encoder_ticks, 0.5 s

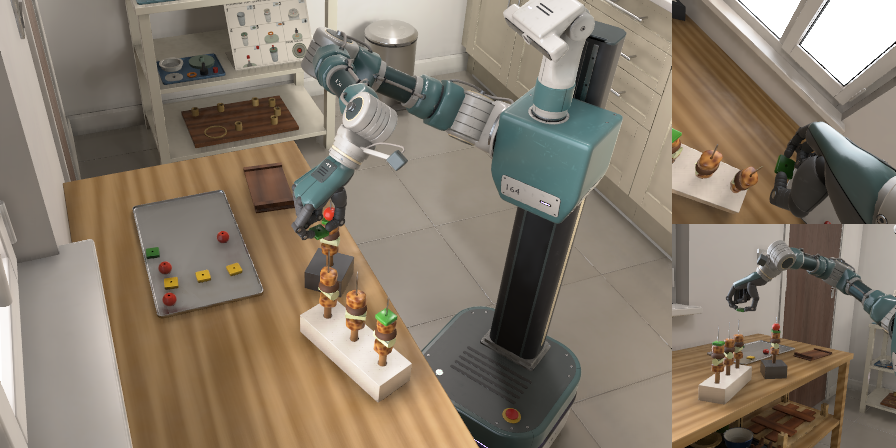R joints 127 48 -106 105 78 -80 73, 578 -165 991, 9 2 -100, 96 -27 8, 13, tips 17 27 106, 17 66 108, 6 45 65, -10 42 58, -21 41 53. Torso joints 494. Base. Camera 1335 469 1820, -61 -48 -63, -63 78 2
3493,2589,844,3239,2935,1140,2876,13,17,27,106,17,66,108,6,45,65,-10,42,58,-21,41,53,494,0,0,2048

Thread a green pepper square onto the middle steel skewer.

3452,2507,881,3180,3001,1187,2873,0,17,29,105,18,61,107,6,44,66,-10,42,58,-21,41,53,494,0,0,2048
